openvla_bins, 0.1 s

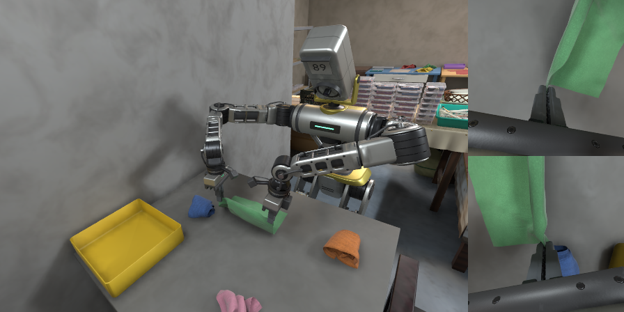R -54 163 890, 9 89 45, -44 44 -78, 2. L 126 211 765, -8 84 54, 50 -43 75, 2. Base. Camera 637, -8 -89 -45

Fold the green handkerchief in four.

131 125 132 128 128 128 12 132 125 133 128 128 128 12 128 128 128
